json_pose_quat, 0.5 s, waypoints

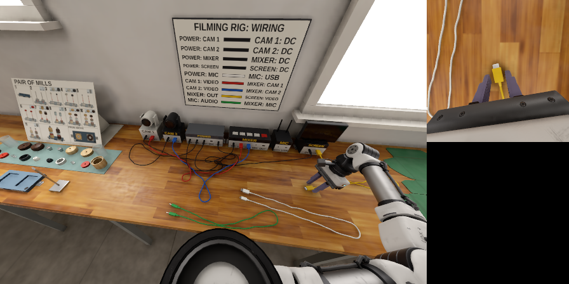R 622 -399 874, -8 33 -94, 97 23 -1, 32. Base. Camera 251 10 1466, 71 8 -70, 12 -99 0
{"arm": {"position": [0.622, -0.399, 0.874], "rotation": [0.136, -0.612, -0.772, -0.103], "gripper": 0.032}, "base": [0.000, 0.000, 0.000]}

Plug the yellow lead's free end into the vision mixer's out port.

{"arm": {"position": [0.622, -0.399, 0.862], "rotation": [0.136, -0.614, -0.771, -0.105], "gripper": 0.000}}
